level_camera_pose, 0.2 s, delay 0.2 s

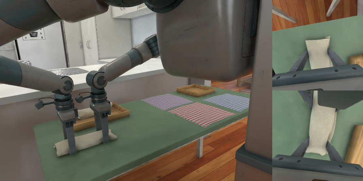R -171 400 753, -1 100 1, -52 -1 85, 70. L -291 400 682, -1 100 1, -52 -1 86, 80. Base. Camera 413, -1 25 97, 100 5 0
R457600438499600501448499585070 L427600421499600501448499586080 B500500500

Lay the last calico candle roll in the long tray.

R457601438500600500448500586060 L427600420500600500449500586061
